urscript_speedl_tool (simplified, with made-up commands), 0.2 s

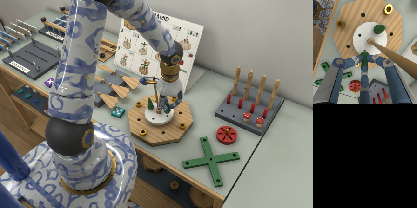R -16 765 719, -9 99 6, 59 0 80, 10, tips 0 -14 146, 12 7 146, -10 5 146. Base. Camera 879, -6 72 69, 100 8 0

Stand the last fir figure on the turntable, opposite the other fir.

speedl(in_tool([-0.004, 0.000, 0.036, -0.04, -0.12, 0.00]), a=5)
rq_move(255)
set_thumb([0.000, 0.000, 0.000])
set_index([0.000, 0.000, 0.000])
set_middle([0.000, 0.000, 0.000])
set_base([0.000, 0.000, 0.00])
